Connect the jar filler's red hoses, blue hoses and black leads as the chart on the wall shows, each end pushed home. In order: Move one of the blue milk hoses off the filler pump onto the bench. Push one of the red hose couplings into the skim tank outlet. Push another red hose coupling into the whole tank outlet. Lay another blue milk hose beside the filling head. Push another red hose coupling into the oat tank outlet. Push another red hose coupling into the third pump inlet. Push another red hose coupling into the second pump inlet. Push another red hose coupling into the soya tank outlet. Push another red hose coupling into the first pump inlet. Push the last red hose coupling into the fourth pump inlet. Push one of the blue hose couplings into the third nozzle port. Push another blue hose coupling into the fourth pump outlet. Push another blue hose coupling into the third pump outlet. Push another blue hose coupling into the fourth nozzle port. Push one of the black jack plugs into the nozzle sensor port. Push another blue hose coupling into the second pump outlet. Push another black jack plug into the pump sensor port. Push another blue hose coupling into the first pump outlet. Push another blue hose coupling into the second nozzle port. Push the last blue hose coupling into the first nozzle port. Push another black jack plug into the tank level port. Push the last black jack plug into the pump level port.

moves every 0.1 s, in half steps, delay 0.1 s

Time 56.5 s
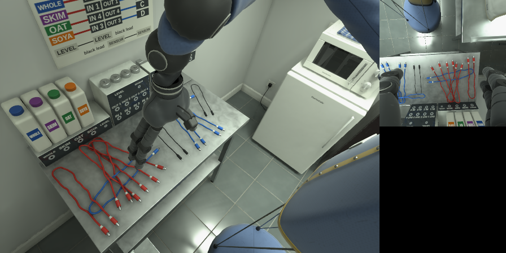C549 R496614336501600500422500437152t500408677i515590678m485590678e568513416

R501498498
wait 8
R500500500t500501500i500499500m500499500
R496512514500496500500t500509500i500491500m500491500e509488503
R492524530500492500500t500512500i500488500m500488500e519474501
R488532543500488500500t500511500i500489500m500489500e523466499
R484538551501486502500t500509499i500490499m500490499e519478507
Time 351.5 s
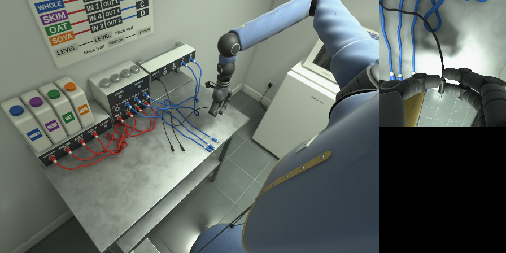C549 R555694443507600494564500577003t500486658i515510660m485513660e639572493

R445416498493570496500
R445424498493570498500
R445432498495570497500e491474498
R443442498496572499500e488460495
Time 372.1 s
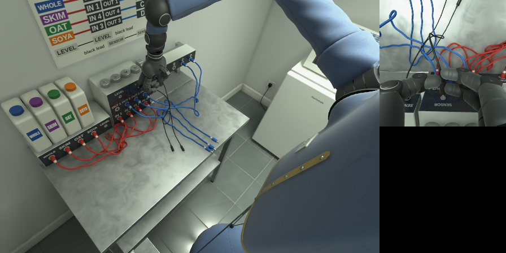C549 R474667444494600506426500433002t500486658i515506660m485514660e574544479

R467534529
R476530524500500500500
R487514512500500500500
Rt500504498i500496498m500495498
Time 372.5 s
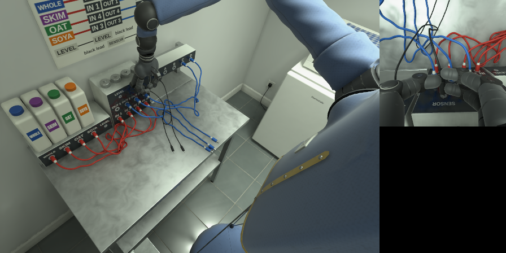C549 R467675450496600505424500435002t500486658i515506660m485514660e567548477

Ri500497498
hold
R499500498
R498506499
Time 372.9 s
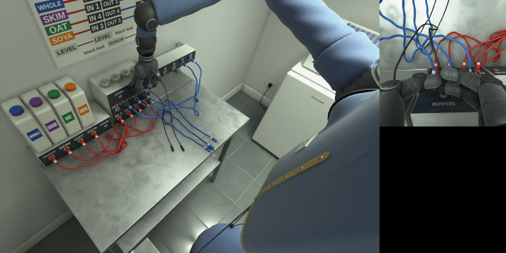C549 R467674450496600505424500435002t500486658i515506660m485514661e567549477

R496512499502500501500
R494516502
R494514502502502501500
R496508501
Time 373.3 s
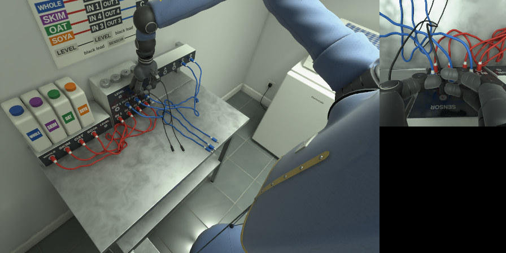C549 R465678451495600506424500436002t500486658i515506660m485514661e566551477

R498504501501500502500
R498502501
R498502501
R496500501
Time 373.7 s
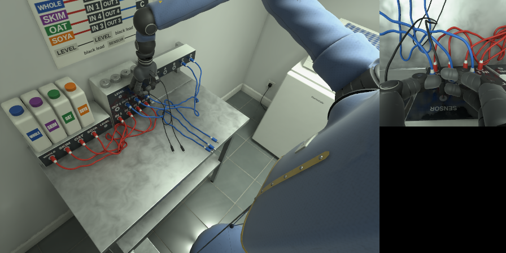C549 R465680452494600506423500436002t500486658i515506660m485514661e566552477

R494498502
hold
hold
Rt500503499i500497499m500496498
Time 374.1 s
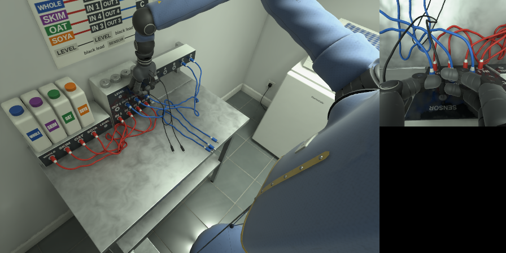C549 R464680453494600506423500436002t500486658i515506660m485514661e565552477

hold
hold
R496496501t500504498i500497498
R491496505m500495498
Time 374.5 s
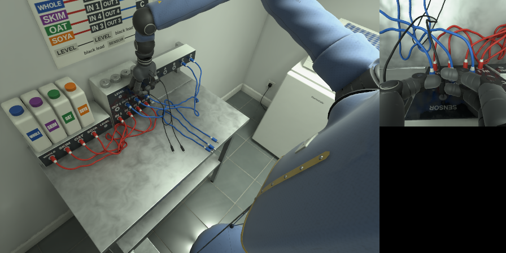C549 R464680453494600506423500436002t500485659i515506660m485514661e565552477

R488496508m500496498
R486496510
R488496510m500496498
R490494509i500495497
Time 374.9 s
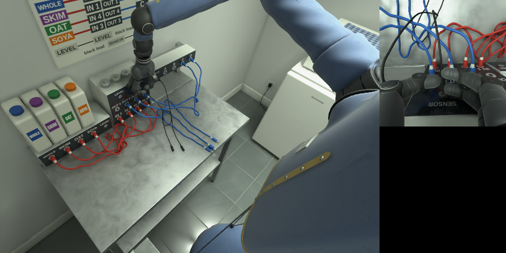C549 R462680454494600506423500436003t500485659i515507661m485513660e564553476

R494494506
Rt500506497i500494497m500496499
hold
Rt500507496i500493496m500495498
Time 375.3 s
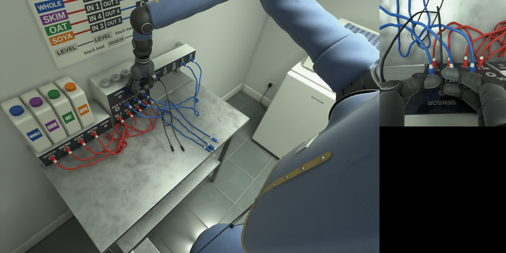C549 R462680454494600506424500436003t500485659i515508661m485513660e564553476

R495494506
R503494497e502492499
R516492485t500508495i500492495m500494497
R536488466500496500500
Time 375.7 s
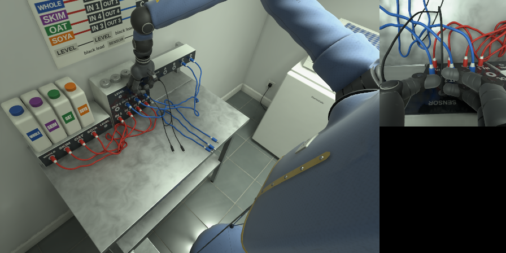C549 R462680454494600507423500436003t500485659i515508661m485512660e564552476

R551482453500488500500t500509494i500491494m500494497
R554482452500466500500
R558486455499444498500e535480510
R558490457499432498500t500511494i500490494m500493497
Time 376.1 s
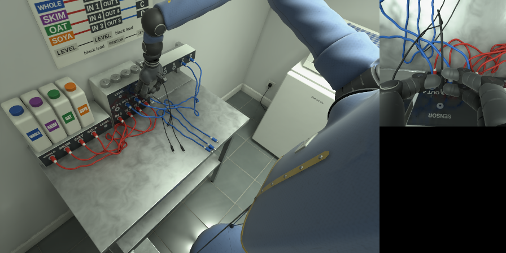C549 R473677445493600506437500423002t500485659i515508661m485512660e571549479

R557492460499428498500
R557492462499428498500
R557492460499428498500t500512493i500489494m500492496e534484509
R557492462501428498500
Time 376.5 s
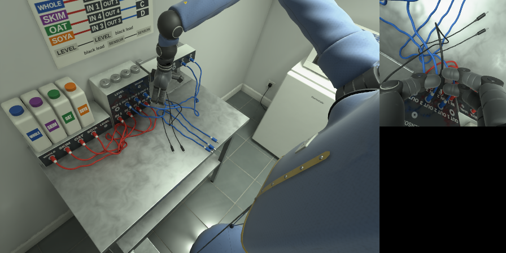C549 R486676437491600501487500401002t500485659i515508661m485511660e579545481

R558492464501426498500t500513492i500487493m500491495
R562500471499426498500e538494509
R563506481499428498500t500514491i500486492m500490494e541494511
R567512488499426498500e543502512
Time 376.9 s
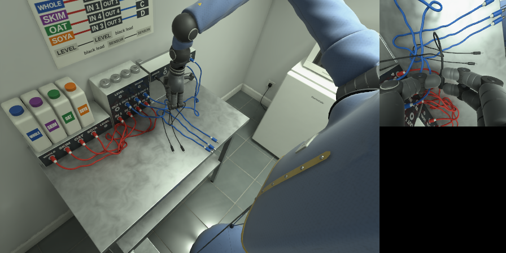C549 R499675430493600497542501409002t500485659i515508662m485511660e587541483

R570518496499428498500t500515490m500489494e548508515
R573522501502428499500e556526521
R573524505502428499500e564546526
R573528507501426498500e562546525
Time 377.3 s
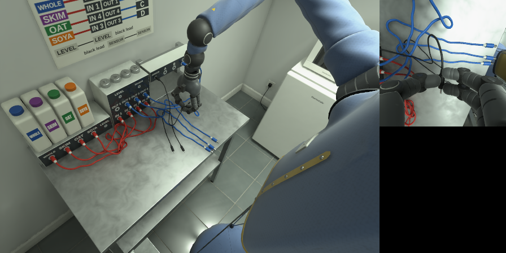C549 R515680430496600494584501446002t500485659i515508662m485511660e598543486

R573528507499426498500e563548521
R573526507500428500500e566548518
R575528506502426499500
R575526505502426499500e558536512
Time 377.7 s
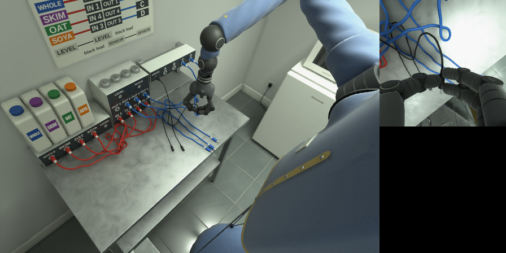C549 R531687432499600493600500499002t500485659i515508662m485511660e612553490

R571528506502428499500e564550512
R570534510502426499500
R567542515504426499500
R558552520505430503500
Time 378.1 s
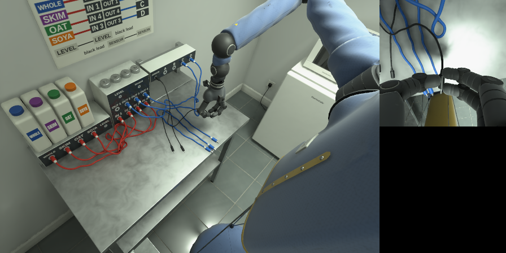C549 R547694434503600494585500553002t500485659i515508662m485511660e624561493

R552562526506432505500e553536503
R548564527506436505500e551534501
R541562525506442505500e552536501
R528556517504460505500e552550499
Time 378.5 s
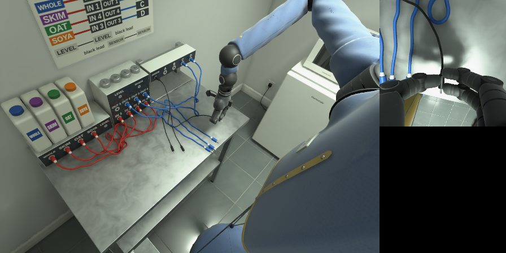C549 R559708440502600499548500588002t500485659i515508662m485511660e634569493

R517548509503476503500
R507540504
R500532500501498502500
R499518496
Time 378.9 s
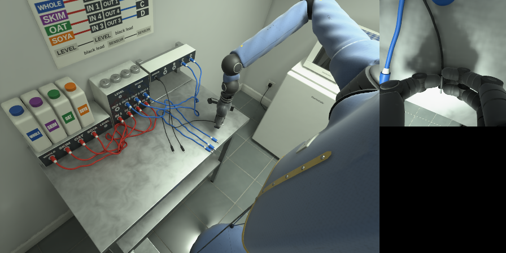C549 R562719443501600500533500594002t500485659i515508662m485511660e639577493

Re535540498
hold
hold
hold
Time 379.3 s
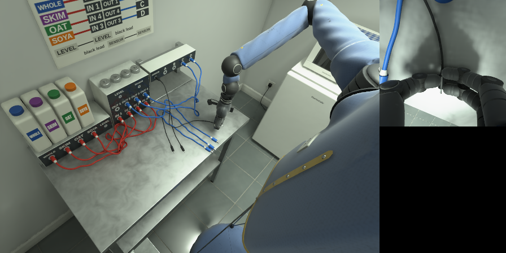C549 R562720443500600500533500594002t500485659i515508661m485511660e642582493

Ri500486492
Rt500510493i500492494m500494496
Rt500499499i500505498m500504499
Rt500492501i500510498m500510500
Rt500490502i500512500m500511501
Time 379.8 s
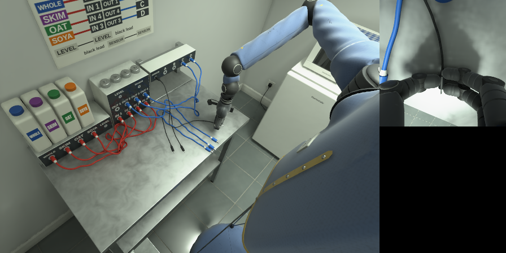C549 R562721443500600500533500594004t500485658i515509659m485513659e643583493

Rt500490502i500513501m500509501
Rt500494501i500507501m500504501
Rt500496501
Rt500498500
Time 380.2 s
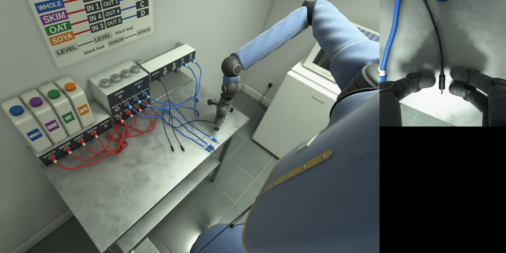C549 R562721443500600500533500594024t500476659i515522660m485522660e643583493

hold
hold
Rt500501500
Rt500502500
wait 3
R492498500500490500500
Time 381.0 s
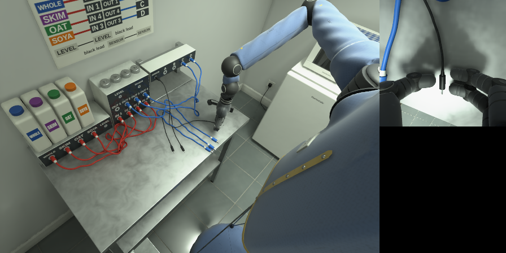C549 R562721443500600500533500594023t500476659i515522660m485522660e642583493

R484500501502482499500t500504500i500496500m500496500
R487500500502488499500t500505500i500495500m500495500
R496500499500496500500
Rt500503500i500495500m500495500
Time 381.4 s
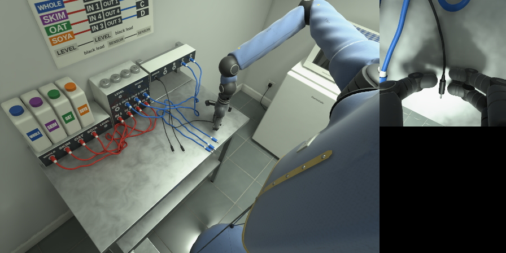C549 R559721443500600500525500597016t500480658i515519660m485519660e639583493

Rt500503500i500495500m500496500
Rm500496500
Rt500503500i500495500m500496500
Rt500503501i500496501m500496501
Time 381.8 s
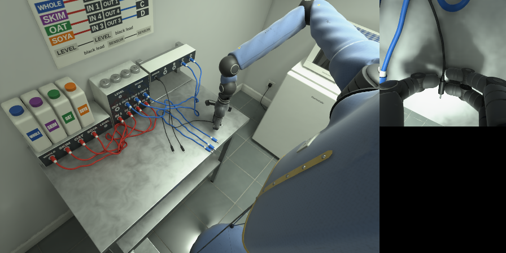C549 R560721443500600500525500597008t500483658i515514660m485514659e640583493

Rt500500501i500496501m500496501
Rt500498500i500495500m500501500
Ri500494500
hold
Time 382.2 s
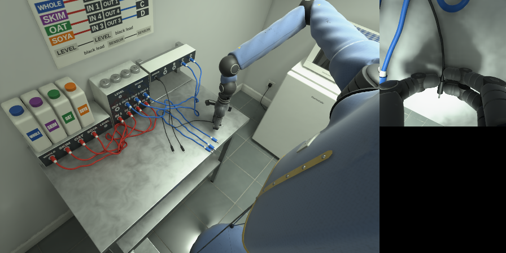C549 R559721444500600500525500597006t500483659i515510660m485512660e640583493

Ri500495500
Rt500502500i500499499m500499500
Rt500504498i500499498m500497499
Rt500506498i500497498m500496499
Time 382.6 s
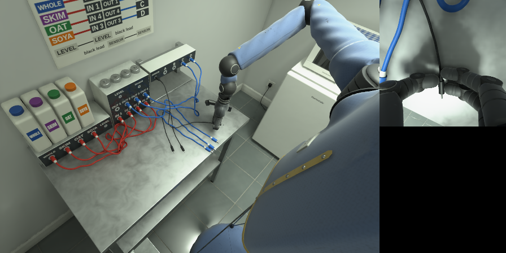C549 R559721443500600500525500597005t500482658i515506660m485514660e640583493

Rt500506497i500496498m500495498
hold
Rt500505498
hold
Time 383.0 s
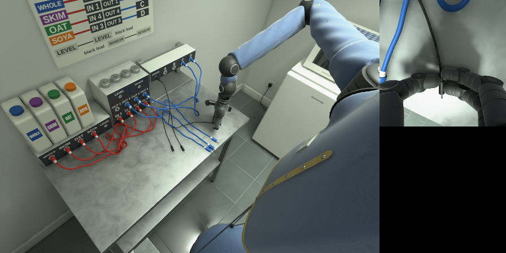C549 R559721444500600500525500597003t500484658i515506660m485513659e640583493

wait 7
R501494496
R499474496499500496500
R498450499498504492500
R484434496498524492500i500497498
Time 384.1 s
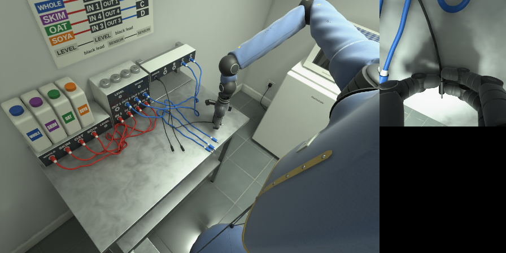C549 R559719443501600500525500597003t500484658i515506660m485513660e639582493

R468426497498544492500i500496498
R457422496496558493500t500505498e471462500
R451418498496568493500e473458500
R449416497496572493500m500495498e479464500
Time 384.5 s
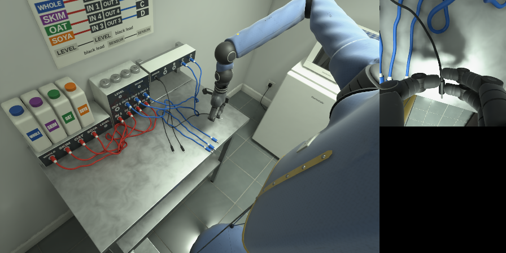C549 R553704443505600496552501585003t500485658i515506660m485513660e635574494

R449416497494570494500e487468500
R451416498492570494500i500495498e493472498
R449418499493572496500e495472497
R449426497495570497500
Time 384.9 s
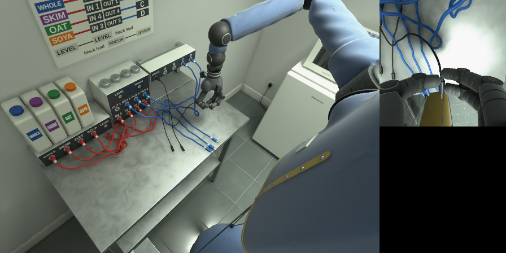C549 R542686443505599489589500546003t500485658i515506660m485513660e631566493

R448434495496570499500e495478497
R448444495496572499500e497466497
R448454495496572501500e494468495
R446468495498570501500e487486498
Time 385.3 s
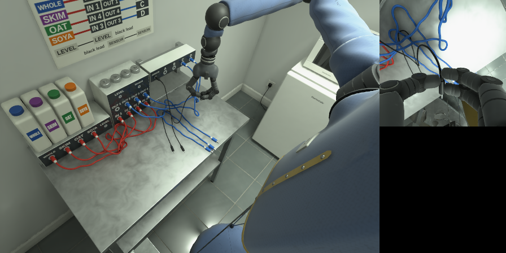C549 R530671443499599485600500493003t500485658i515506660m485513660e629559492

R444476496500570500500e482498501
R444486496500570500500e473502500
R444490494500572500500e464500498
R442492495502572499500
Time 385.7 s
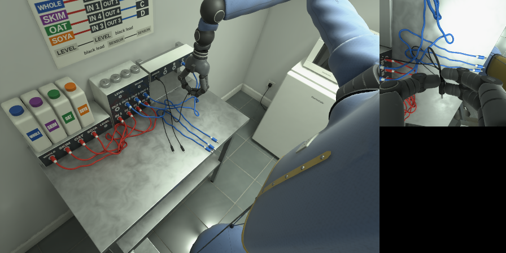C549 R518666443492599487582499442003t500485658i515506660m485513660e623557492

R441492493502570499500
R444494494502570499500
R444494494502572499500e446496493
R442494495500572500500e440486489
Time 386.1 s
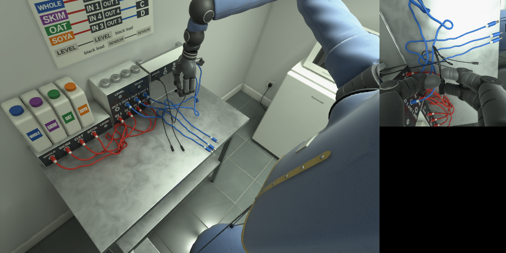C549 R505666442488599494540499408003t500485658i515506660m485513660e611557491

R443492492500570500500e434468482
R442492495501570498500e429468480
R442492495499572498500e428480478
R442492495499570498500e429470473
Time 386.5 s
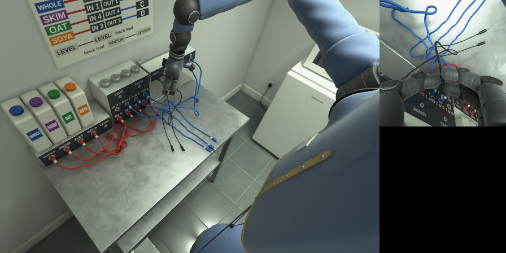C549 R492665442488599501486500401003t500485658i515506660m485513660e595550487

R443494497499568498500e429470471
R440504502499564498500
R440514510497554497500e434500474
R448526522497534497500e442494474
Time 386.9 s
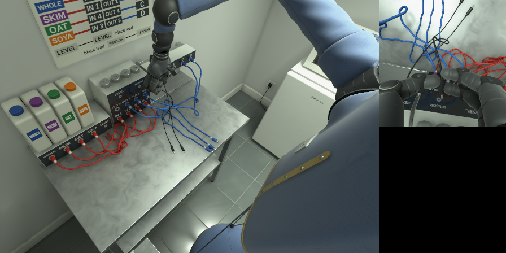C549 R478665443492600506438500421003t500485658i515506660m485513660e579546481

R459534529497514497500e457508484
R466534527497504497500
R473530523497500497500
R485516513t500504498i500497498m500496498
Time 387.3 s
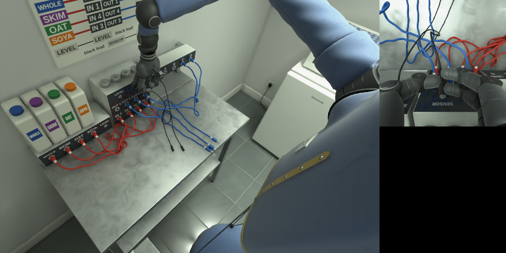C549 R468672449497600504426500433003t500485658i515506660m485513660e568546477

hold
hold
hold
hold
